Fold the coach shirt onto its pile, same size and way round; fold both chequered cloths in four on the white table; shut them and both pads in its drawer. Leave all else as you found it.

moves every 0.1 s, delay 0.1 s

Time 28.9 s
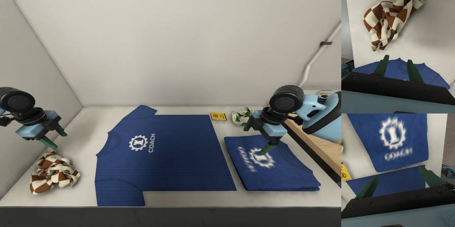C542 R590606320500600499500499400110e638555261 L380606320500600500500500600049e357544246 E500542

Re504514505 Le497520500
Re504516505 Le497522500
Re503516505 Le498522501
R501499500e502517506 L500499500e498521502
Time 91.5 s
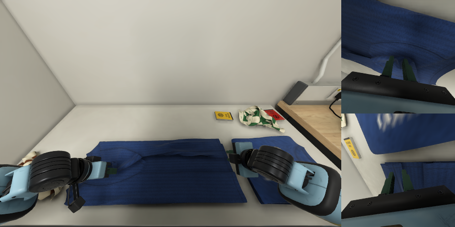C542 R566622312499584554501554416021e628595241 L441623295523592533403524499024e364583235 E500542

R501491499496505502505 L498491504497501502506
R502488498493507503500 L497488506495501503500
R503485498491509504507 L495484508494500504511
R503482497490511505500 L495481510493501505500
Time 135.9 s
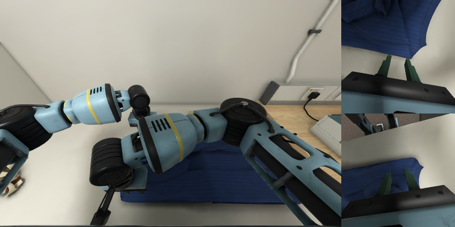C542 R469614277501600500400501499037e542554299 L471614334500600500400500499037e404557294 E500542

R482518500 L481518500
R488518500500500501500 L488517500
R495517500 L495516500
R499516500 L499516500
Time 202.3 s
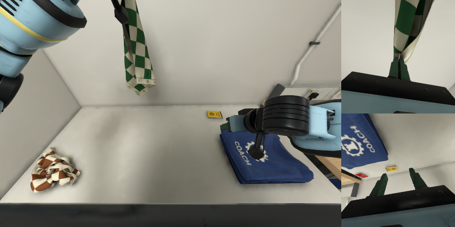C542 R560588324499582557400500499059e632560271 L467482376500499600400500500003e406526299 E500542

B500501501
B500502501
B500503502
B499504502
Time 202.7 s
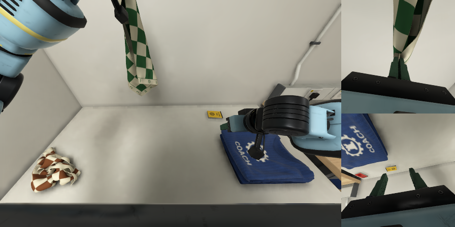C542 R560588324499582557400500499059e632560271 L467482376500499600400500500003e406526299 E500542

B499504502
B499504502
B499504503
B499505503
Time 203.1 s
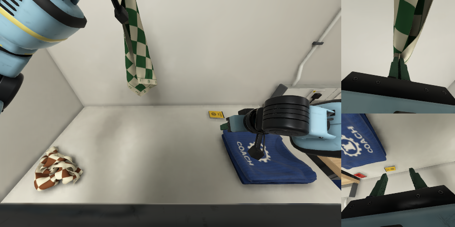C542 R560588324499582557400500499059e633560271 L467482376500499600400500500003e406526299 E500542

B499505503
B499505503
B499505503
B499505503
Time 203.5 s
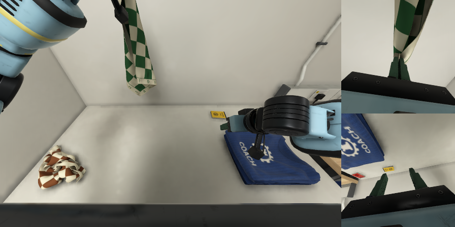C542 R560588324499582557400500499059e632560271 L467482376500499600400500500003e406526299 E500542

B499505503
B500496497
B499490493
B499490493
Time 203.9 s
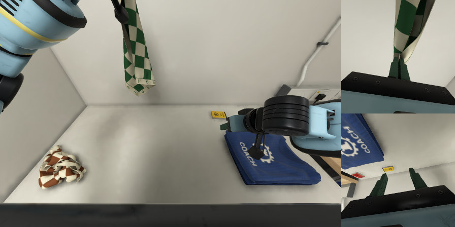C542 R561587324500582557400500499059e632560272 L467482376500499600400500500003e406526299 E500542

hold
hold
hold
hold
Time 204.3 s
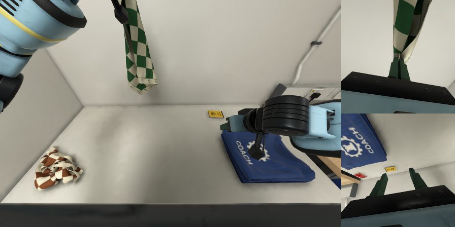C542 R560587324499582557400500499059e633560271 L467482376500499600400500500003e407526299 E500542

hold
hold
hold
hold
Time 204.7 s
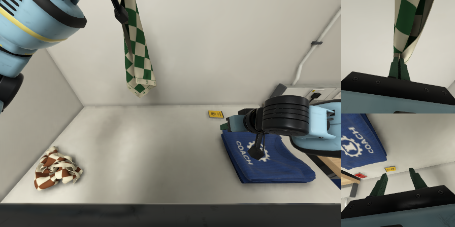C542 R560588324499582557400500499059e632560272 L467482376500499600400499500003e406526299 E500542

hold
hold
hold
hold
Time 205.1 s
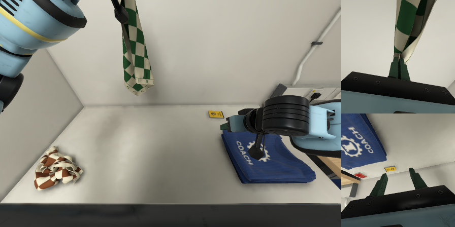C542 R560588324499582557400500499059e632560271 L467482376500499600400500500003e406526299 E500542

hold
hold
hold
B500498499
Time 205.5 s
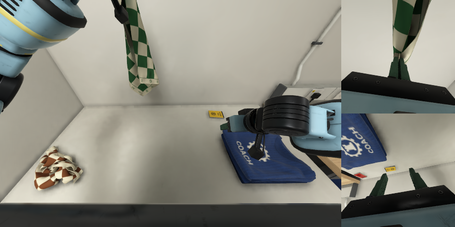C542 R560588324499582557400500499059e632560271 L467482376500499600400500500003e406526299 E500542

B501496497
B501494496
B501495497
B500502501
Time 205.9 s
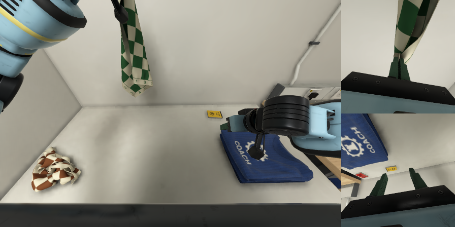C542 R560588324499582557400500499059e632560271 L467482376500499600400499500003e406526299 E500542

hold
hold
hold
E500498
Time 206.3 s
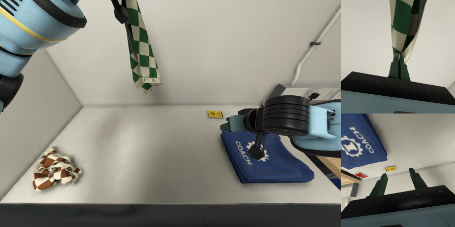C542 R561587324500582557400500499059e634560271 L467482376500499600400500500003e407526299 E500542

E499483
E500458
E500437
E500435
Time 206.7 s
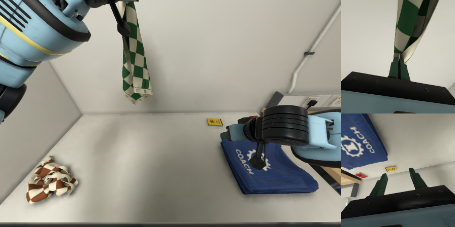C534 R560591323499582557400500499059e633563270 L467485375500499600400500500003e406530298 E500534

E500454
hold
hold
hold
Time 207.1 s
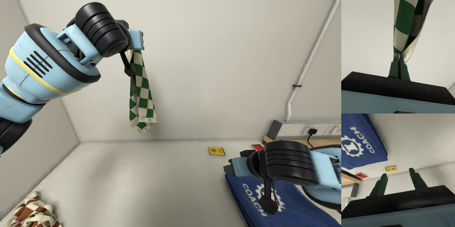C525 R560594322499582557400500499059e632566270 L467489374500499600400500500003e406533297 E500525

hold
hold
hold
hold
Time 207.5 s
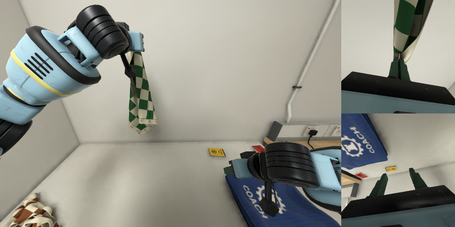C525 R560595322499582557400500499059e632567270 L467489374500499600400500500003e406533297 E500525

hold
hold
hold
hold
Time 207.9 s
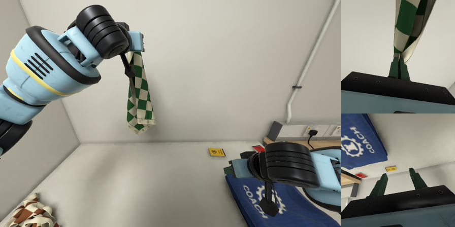C525 R560595322499582557400500499059e632567270 L467489374500499600400500500003e406533297 E500525

hold
hold
hold
hold
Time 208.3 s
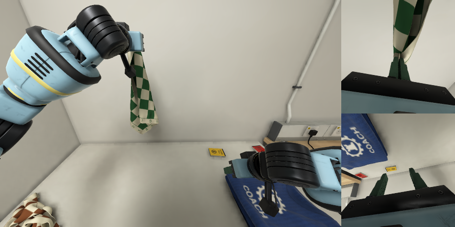C525 R560595322499582557400500499059e632567270 L467489374500499600400500500003e406533297 E500525

hold
hold
hold
hold
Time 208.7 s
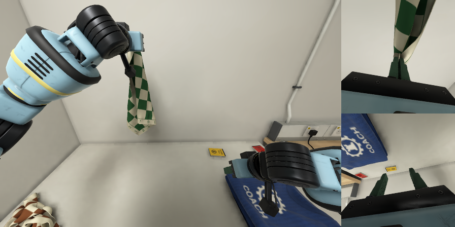C525 R560595322499582557400500499059e632567270 L467489374500499600400500500003e406533297 E500525

hold
hold
hold
hold
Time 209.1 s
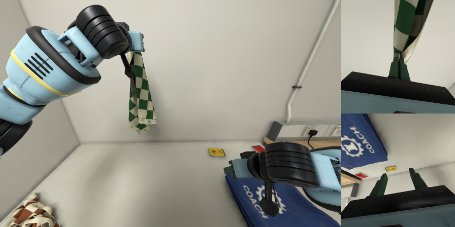C525 R560595322499582557400500499059e632567270 L467489374500499600400500500003e406533297 E500525

hold
hold
R498500501502499498500 L500499500
R495499503504498497500 L501497499
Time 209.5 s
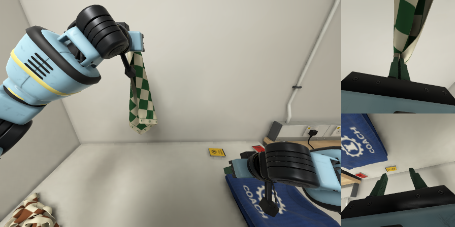C525 R560595323500581558400501499059e632567270 L467489374500499600400500500003e406533297 E500525

R493499504505497495500 L502495498
R491499506507497493503 L503494498
R488499507509496490500 L504493498
R486498508511494489500 L504492497
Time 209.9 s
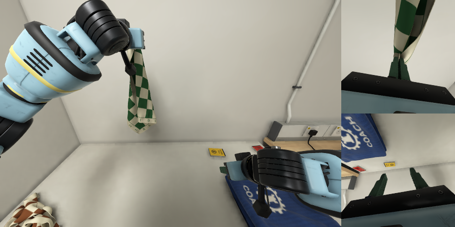C525 R557594325504576565401509495062e629568274 L468487374500499600400500500003e407532298 E500525

R485498509512494489500 L504491497
R485498508512495489500 L504491497
R485497508511495489500 L504491497
R485497508511494489503 L504491497
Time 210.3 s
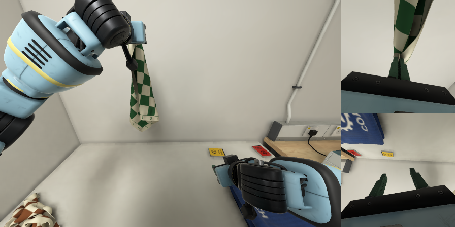C525 R550594328510563577404527490062e622570282 L469483373500499600400499500003e409530298 E500525

R485497509511494489500 L504491497
R485498508512494489500 L504492497
R485498508512495489500 L504491497
R485498508511495489500 L504491497
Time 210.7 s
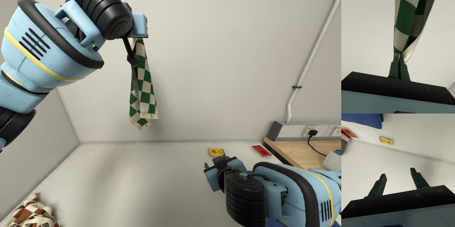C525 R544593332512547587411545488065e615572288 L471480371500499600400499500003e412527297 E500525

R484497508511494489500e485496511 L504491497
R484497507511494489500 L505492497
R484497507511494489500 L505492497
R484498507511494489503 L504492497
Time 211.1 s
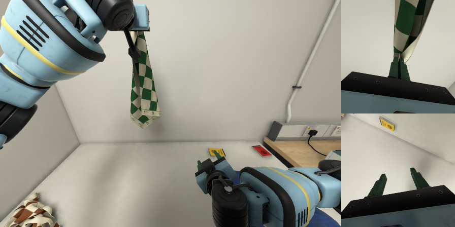C525 R536591336511528595423562490065e606571294 L473476370500499600400499500003e415524297 E500525

R484498507511495489500 L504491497
R484498507511495489500 L504491497
R483497507512494489500 L504491497
R484497507511494489500 L503492497
